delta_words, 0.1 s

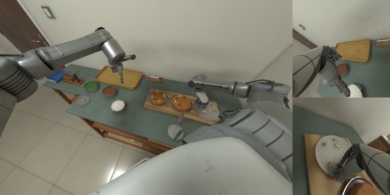R 442 683 463, -2 100 4, 43 5 -90, 8, tips 17 34 122, 18 68 124, 7 47 80, -11 43 71. L -173 413 518, 0 100 0, 46 0 -89, 104, tips 9 10 133, 25 -112 135, 7 -113 135, -11 -113 131. Base. Camera 1503, 0 78 63, 100 0 0

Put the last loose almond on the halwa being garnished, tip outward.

R left 1 down 2 tipaway 0 open 1t500500500i500500500m500500499r500500500 L right 0 tipaway 0 B500500500
